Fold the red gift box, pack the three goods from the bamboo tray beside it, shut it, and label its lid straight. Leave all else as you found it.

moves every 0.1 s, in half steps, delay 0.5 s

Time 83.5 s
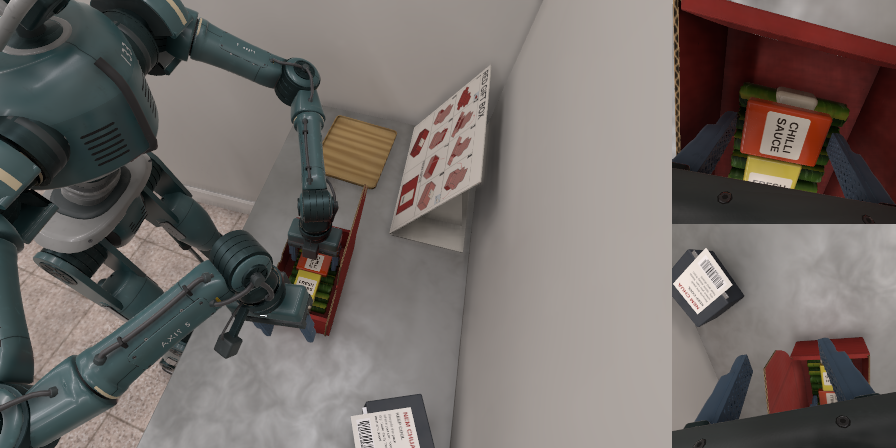C555 R489662313525597494406526523064e416623271 L498715375499600500596500473087e487642447

L518448574
L519470592
L524478601e489476595
L525478599498500501474e482474595
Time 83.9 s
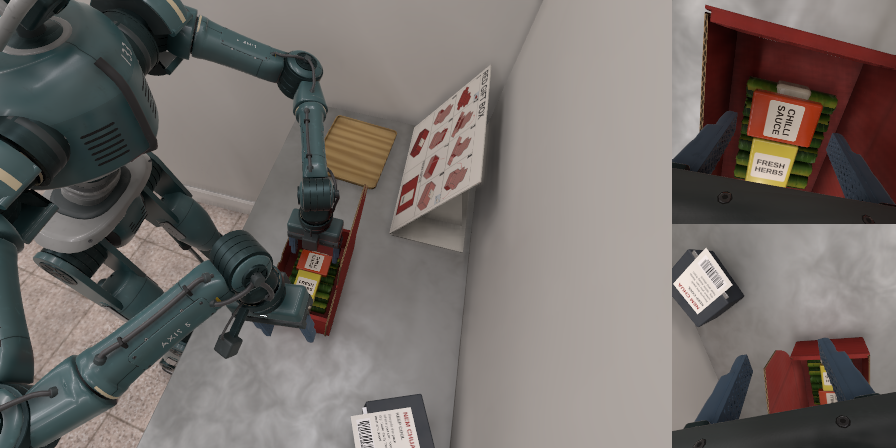C555 R489662312525597494406526523064e416623271 L498704376500600499596500473087e488639449

L531470589490500503500e476474593
L537462581481500506500
L541452567473500508500
L541448553467500510500
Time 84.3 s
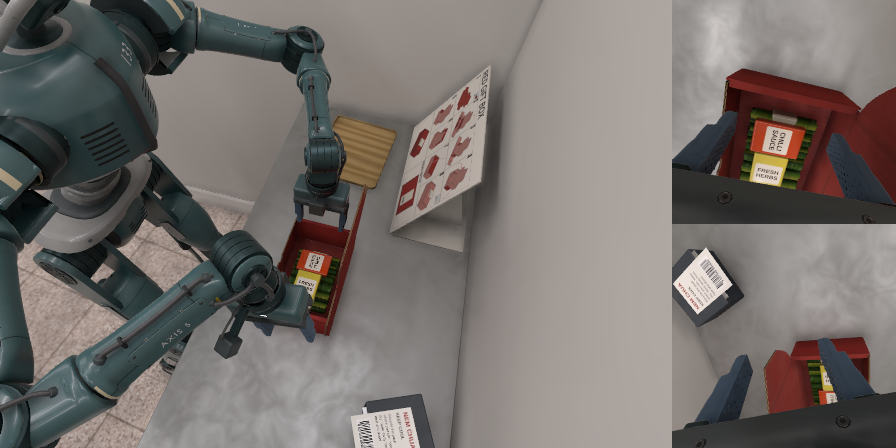C555 R489662313525597494406526523064e416623271 L502694392500600499596500473087e489633463

L542448537466500510500
L542454523464500511500
L546454501460500512500
L551454483454500514500
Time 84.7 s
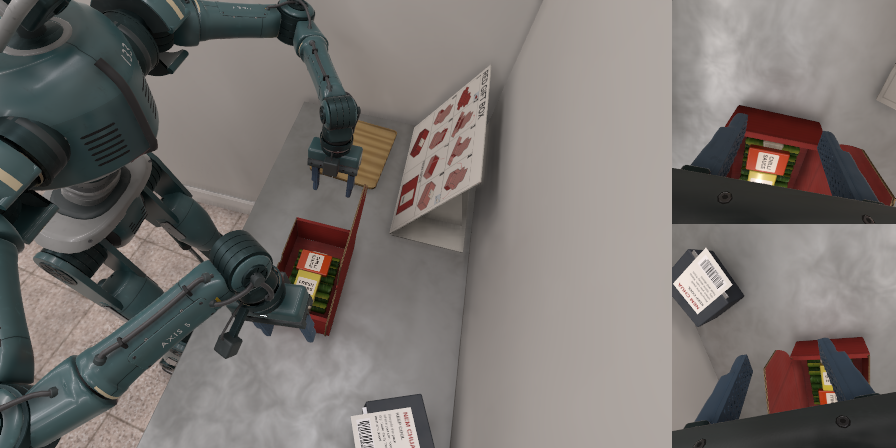C555 R489662313525597494406526523064e416623271 L508687410497599490596500473064e484627483

L552456466452500512500
L549462460453500512500
L531476472469500507500
hold
